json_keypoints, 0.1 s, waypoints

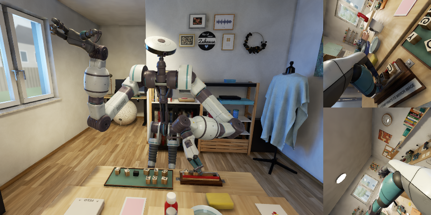R 705 -222 710, 75 64 16, 63 -77 12, 119, tips 21 -14 152, 30 130 154, 6 130 155. L 570 311 50, -4 48 -87, -98 -19 -5, 11, tips 22 -36 153, 23 -79 154, 9 -56 79. Base. Camera 1339 273 546, -95 -20 -22, -21 98 1
{"right": {"points": [614.9, -299.4, 690.7, 660.9, -169.1, 702.0, 748.7, -275.6, 718.2], "thumb": [21.3, -13.6, 151.9], "index": [29.9, 129.6, 153.6], "middle": [5.7, 130.3, 154.5]}, "left": {"points": [575.5, 253.2, 155.1, 555.0, 308.3, 49.3, 585.2, 314.0, 50.9], "thumb": [22.1, -36.3, 153.0], "index": [23.3, -78.8, 154.5], "middle": [9.1, -56.1, 78.9]}, "base": [0.0, 0.0, 0.000]}

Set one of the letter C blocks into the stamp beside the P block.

{"right": {"points": [614.5, -299.1, 690.7, 660.5, -168.8, 702.0, 748.3, -275.3, 718.2], "thumb": [21.2, -13.5, 151.9], "index": [30.0, 129.5, 153.6], "middle": [5.7, 130.2, 154.5]}, "left": {"points": [575.7, 250.6, 151.5, 560.6, 307.7, 46.5, 580.3, 311.2, 47.5], "thumb": [24.2, -52.3, 149.0], "index": [25.5, -63.2, 149.7], "middle": [9.1, -56.2, 79.0]}, "base": [0.0, -0.5, 0.000]}
